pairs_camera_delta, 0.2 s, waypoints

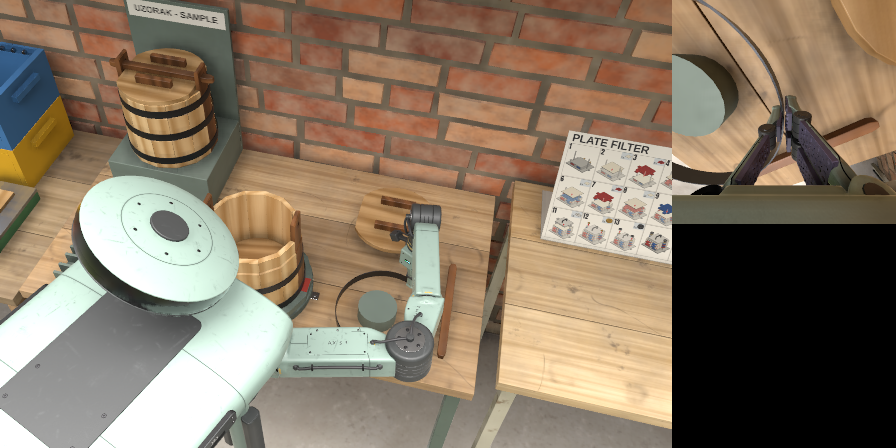R 200 150 1719, -3 66 75, 68 -53 50, 3. Base. Camera 1423, 3 -66 -75

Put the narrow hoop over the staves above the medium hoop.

position x=+1 y=-16 z=-18 rotation rx=-1.0 ry=-0.7 rz=+0.4 grip=-3 | base forward=+0 left=+0 turn_left=+0.0
